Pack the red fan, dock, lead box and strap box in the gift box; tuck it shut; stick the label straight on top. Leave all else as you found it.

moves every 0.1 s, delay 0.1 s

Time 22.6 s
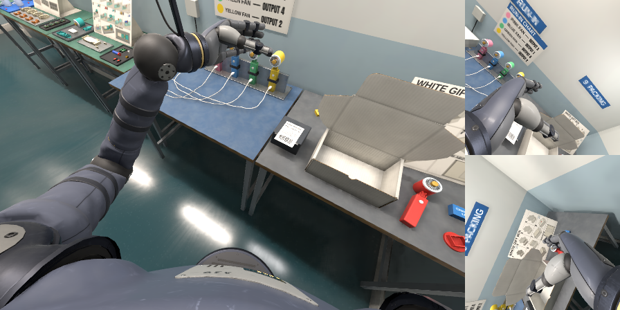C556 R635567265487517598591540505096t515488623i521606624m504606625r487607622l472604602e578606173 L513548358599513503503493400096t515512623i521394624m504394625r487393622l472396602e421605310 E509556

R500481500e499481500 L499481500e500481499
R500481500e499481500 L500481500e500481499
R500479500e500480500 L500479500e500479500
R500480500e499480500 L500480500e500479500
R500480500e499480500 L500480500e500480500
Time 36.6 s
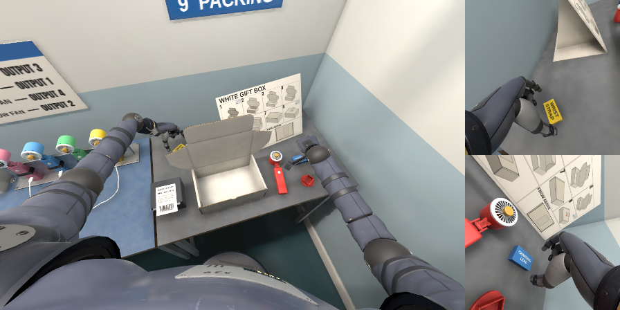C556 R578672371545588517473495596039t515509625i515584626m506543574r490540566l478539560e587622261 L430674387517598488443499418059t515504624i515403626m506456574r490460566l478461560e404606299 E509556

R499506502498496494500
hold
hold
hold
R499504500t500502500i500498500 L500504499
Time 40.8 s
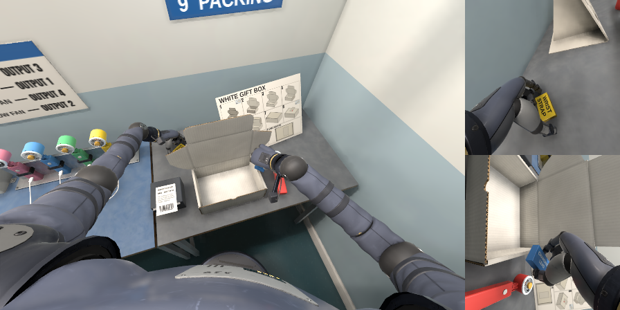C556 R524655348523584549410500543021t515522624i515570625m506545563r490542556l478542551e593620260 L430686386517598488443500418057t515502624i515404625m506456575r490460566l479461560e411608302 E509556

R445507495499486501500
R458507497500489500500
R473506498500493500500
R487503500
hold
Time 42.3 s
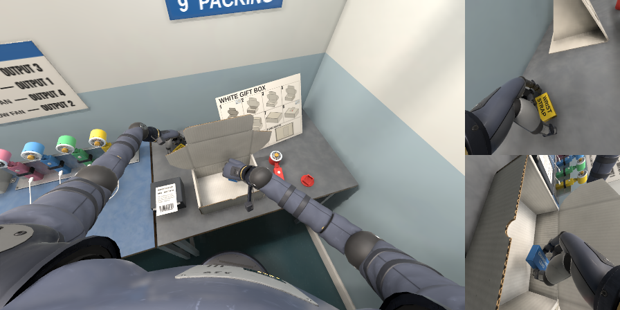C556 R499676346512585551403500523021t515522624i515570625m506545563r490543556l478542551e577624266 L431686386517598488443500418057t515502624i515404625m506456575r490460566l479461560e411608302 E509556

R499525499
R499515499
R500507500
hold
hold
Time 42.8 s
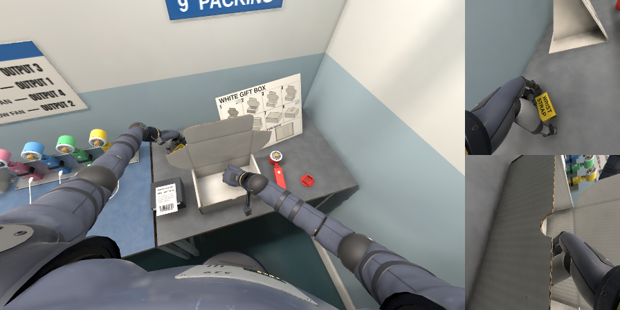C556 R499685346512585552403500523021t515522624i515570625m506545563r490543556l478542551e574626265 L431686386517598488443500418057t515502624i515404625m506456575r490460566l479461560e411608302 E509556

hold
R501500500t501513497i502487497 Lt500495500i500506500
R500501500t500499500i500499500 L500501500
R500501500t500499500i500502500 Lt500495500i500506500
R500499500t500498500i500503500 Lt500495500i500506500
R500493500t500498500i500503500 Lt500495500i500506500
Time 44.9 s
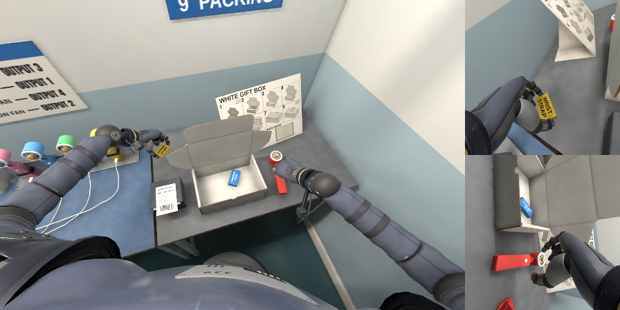C556 R551662340525585547414497550034t515513624i515580625m506543574r490540565l479539559e609613245 L422660364517599497455506411035t515489624i516421625m506456567r490460559l479460553e380601273 E509556

R545518507500511498500 L494487450500494499500m500500497l500499498e469455465
R538515504500510498500 L498491457500495499500e477457475
R534513503500509498500 L500493461499496499500m500499498r499499499e484465479
R529511502499508499500 L505495460498495499500e490477475
R522509500499507501500 L513495456498494499500
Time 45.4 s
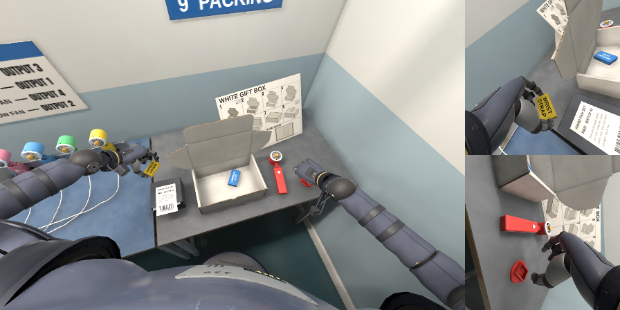C556 R574671342536584541425500566034t515513624i515580625m506543574r490540565l479539559e612611240 L420653339518598500464506407035t515489624i516421625m506456563r490459556l478459551e365579254 E509556

R515507499499506501500 L519495454498493499500r500498499
R508504498 L530497457498491500500
L542498465498490500500
L553499479498491500500
L558501492498492499500
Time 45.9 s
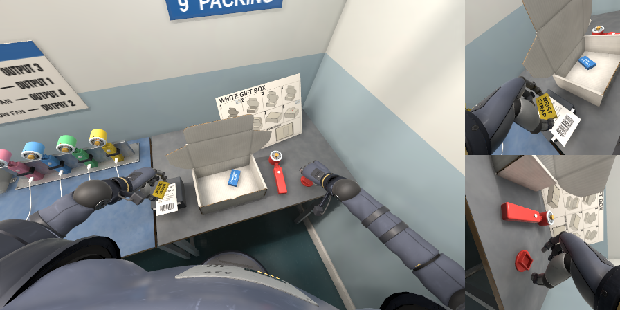C556 R580673342538585538429500571034t515513624i515580625m506543574r490540565l479539559e612611239 L437652317520598500480504402036t515489624i516421625m506455563r490457556l478459551e373592231 E509556

L560502503498493499500
L559502510498494500500
L558502516499495500500
L557503520499495500500
L556504523499496500500
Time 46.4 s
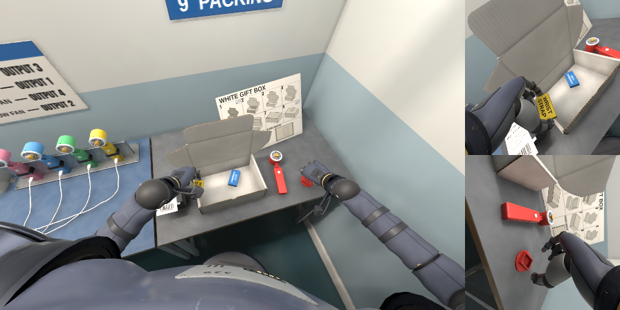C556 R580673342538585537429500571034t515513624i515580625m506543574r490540565l479539559e612611238 L469653321521598499492501400036t515489624i516421625m506455563r490457556l478459551e401623237 E509556

L555505525500496500500
L553506527500496499500e548513536
L552506529500496499500t503473495e530504551
L550507530500497500500e519496561
L544508529500497500500e516490559
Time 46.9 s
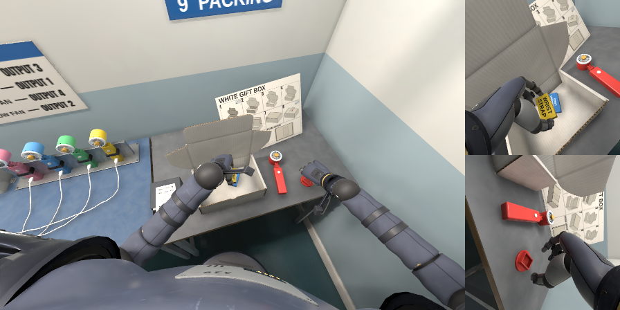C556 R579673342538585538429500571034t515513624i515580625m506543574r490540565l479539559e612611239 L499656336521598500500500400036t516489624i516421625m506455563r490457556l478459551e428633258 E509556

L532506523e512490544
L520504514500499499500e508492527
L509502505e503496512
hold
hold
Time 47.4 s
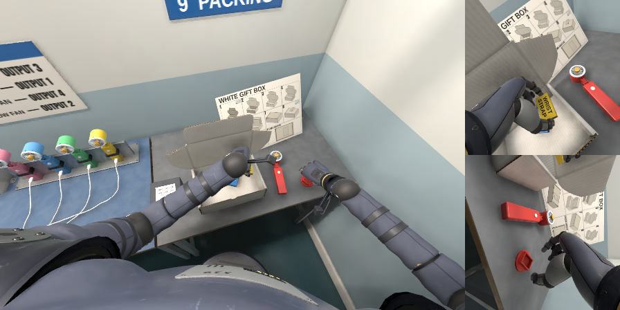C556 R579674342537585537429500571034t515513624i515580625m506543574r490540565l479539559e612611238 L512658345521598501503500400036t516489624i516421625m506455563r490457556l478459551e435629279 E509556

hold
hold
R501504501t500502500i500498500 L500507500
R501508501t500504500i501496500 L500515500
R502514502t501512499i502488499m500500498r500501499l500501498 L499526500
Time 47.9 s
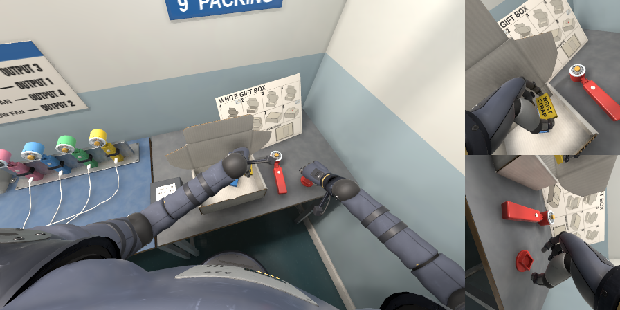C556 R580675342538585537429500571033t515513624i515579625m506543574r490540565l479539559e612611239 L512661345521598501503500400036t516489624i516421625m506455563r490457556l478459551e434630278 E509556

R502519503t500504500i500496500m500501500r500500501l501500500 L499535500
R503520503t500498500i500503500m500500501r500500501l500500501 L500538499
R503517502i499506500 L500536500
R502512502 L500531499e502501497
R501506501t500499500 L500524499e502500499
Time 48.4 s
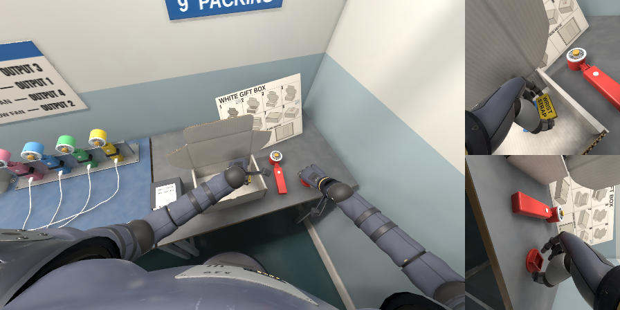C556 R581684343537585537429500571029t515516624i515577625m506543574r490540566l478539560e609614240 L512679345521598500503500400036t516489624i516421625m506455563r490457556l478459551e435631274 E509556

R500502500 L499515500
R500501500 L500508500
hold
hold
hold
Rt500505500i500496500 L499500500t501486499i500514498
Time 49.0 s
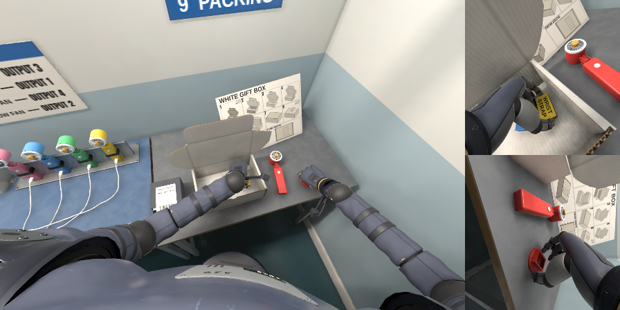C556 R581686344537585537429500571030t515516624i515578625m506543574r490540566l478539560e608614241 L512685345521598501503500400036t516489624i516421625m506455563r490457556l478459551e436631274 E509556

L499501500t499500500i500501500
R500501500t500505500i500496500 Lt500501500i500499500
Rt500504500i500496500 Lt500502500i501497500
Rt500504500i500501500 Lt500503500i500497500
Rt500504500 L500499500t500506500i500492500m500501503r500501502l500501501
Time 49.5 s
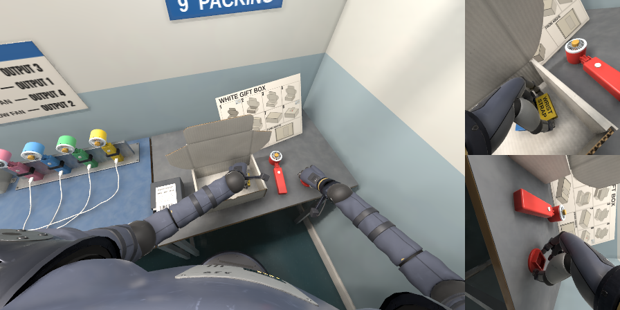C556 R581686344537585538429500571022t515522624i515574625m506543574r490540566l478539560e608614241 L512686345521598501503500400040t516492624i516418625m506455563r490457556l478459551e436631274 E509556

Rt500504500 L500493500t500509500i500489500m500501507r500503503l501503503
Rt500501500i500499500 L500486500t499507500i499491500m500502507r500502506l501502505
Rt501508498i501491499m500500498r500500499l501500498 L500476500t499503500m500500506r500501504
R499499500t501513497i502485498m500500497r500500497 L497468498m500500505l500500502
R499494499t501514496i502485497m500500497l501500497 L486466491502499497500r500500502l500500502
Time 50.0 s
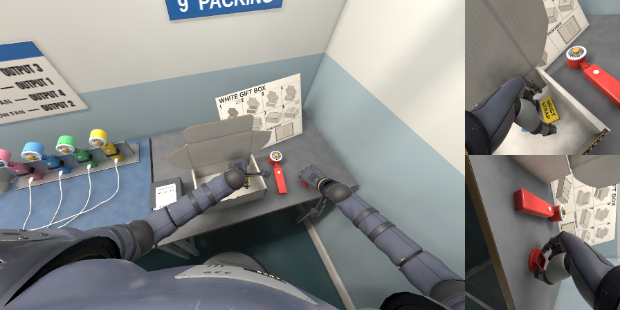C556 R581686344538585537429500571021t515523624i515575625m506543573r490540566l479539559e608614241 L512677345521598501503500400054t515501624i515406625m506457571r490459561l479461556e435631274 E509556

R497486498t501511498i501488498m500500497r500500497 L473468483503499495500e463499485
R488476497500495500500m500500497r500500497l501500497 L460472476503499494500m500500501r500500502
R477469497500489500500m500500497r500500497 L453477472503498493500r500500502l501500502
R464468500501486500500t501513497i502487498m500500497r500500497l500500498 L450482472503497493500r500500502
R453470501500486500500m500500497r500500497l500500498 L448485474502496493500r500500502l500500502
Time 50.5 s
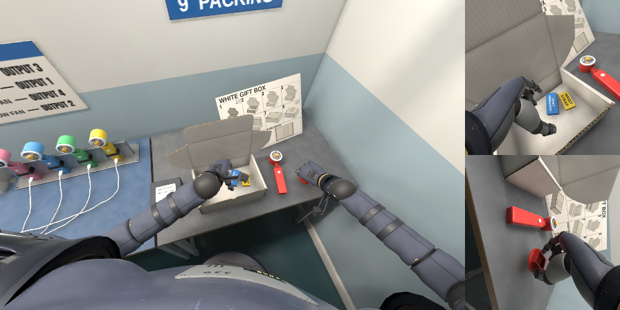C556 R574674343533585542422500563021t515523625i515575625m506543568r490540561l479539555e613610241 L493662334531595507506506400054t515500624i515406625m506457574r490460564l479461558e415629264 E509556

R447472502500486500500t501512497i502488498m500500497l500500498 L446488476501495493500e443470465
R445473501500486500500m500500497r500501498l500501498 L445490477501494493500r500500501e444462465
R444475500500486500500r500501498 L444492479502492492500e449456464
R444477499500486500500m500501498l500501499 L443493483502491491500
R443481497500486500500r499501499l500501499 L443492488501490491500
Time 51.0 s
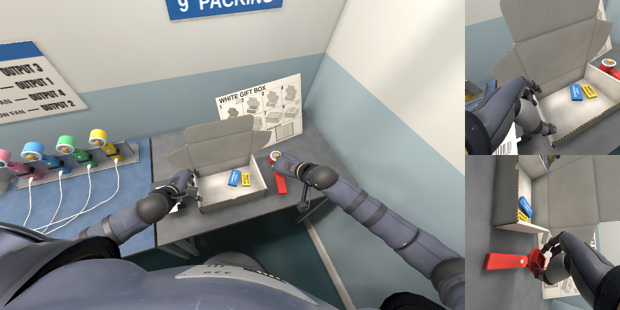C556 R544660343522584549408500540021t515523624i515575626m506543564r490541557l479540552e610610251 L464655321543589515519507402054t515500624i515406625m506457574r490460566l478461560e385611244 E509556

R442485497500486500500m500501499 L444490495501489491500
R441491497500486500500m500501499r500501499l500501499 L448484508501487491500
R441496497499487501500r500502499 L454478520500486491500
R441500497499488501500 L467473532499486493500e487480513
R440503499500489500500t501513497i501487497 L480472539499487495500e490489528
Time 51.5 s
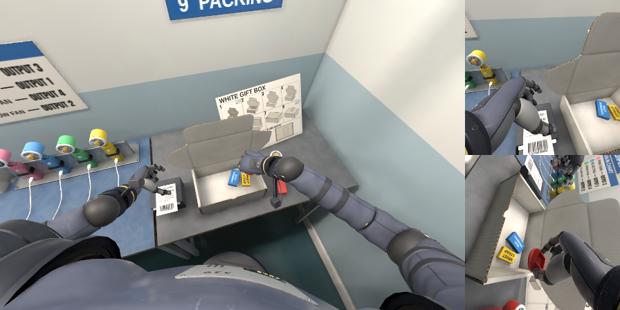C556 R511654342508584553401500515022t515523624i515575626m506545562r490542556l478541551e597615266 L436646326553580527542503409054t515500624i515406625m506457574r490460566l478461560e370588231 E509556

R441506501500490500500 L490478535499491497500e494496528
R444508501499491501500t501515496i501484496 L495486525499495499500
R457506500499493501500t502518495i502482496 L498493512
R472504500500495501500t502521494i503479495
R487502500t502523493i503477494
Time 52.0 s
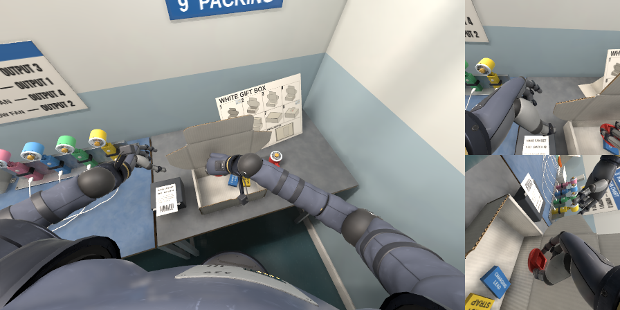C556 R483658341499585553400500499022t515523624i515575625m506545562r490543556l478542551e576618278 L432637339553579532552500415054t515500624i515406625m506457574r490460566l478461560e367584243 E509556

Rt501516496i502484497
R501500500500500500500t501512497i501488498 L501500500500499500500
hold
hold
R500506499
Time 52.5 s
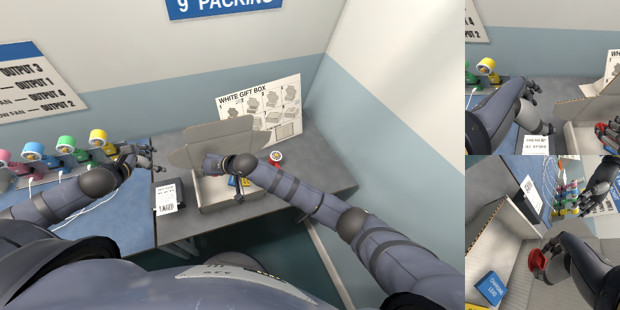C556 R480658342498585553400500497022t515523624i514575625m506545562r490543556l478542551e573618279 L432637339552579532553500415054t515500624i515406625m506457574r490460566l478461560e367585243 E509556

R500515499
R500526500
R501534500
R501538500
R500536500t501513498i502487498
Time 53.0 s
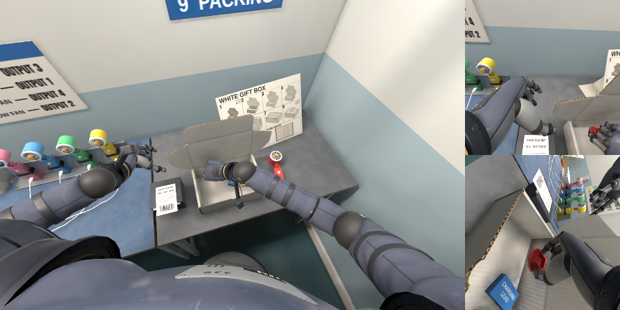C556 R480671342499585553400500497022t515523624i514575625m506545562r490543556l478542551e571620277 L432637339552579532553500415054t515500624i515406625m506457574r490460566l478461560e367585243 E509556

R500531500t501516497i502484497
R500525499t502518496i503482496
R500515499t501516496i502484497
R500507500t501511497i502488498
R501502500
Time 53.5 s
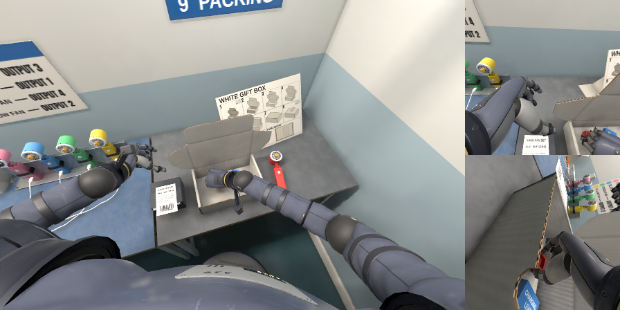C556 R480684342498585553400500497022t515523625i515575625m506545562r490543556l478542551e568622275 L432637339552579532553500415054t515500624i515406625m506457574r490460566l478461560e367585243 E509556

hold
R500500500
R500500500
hold
R500500500t501507499i501492499m500499503r500499502l500499501
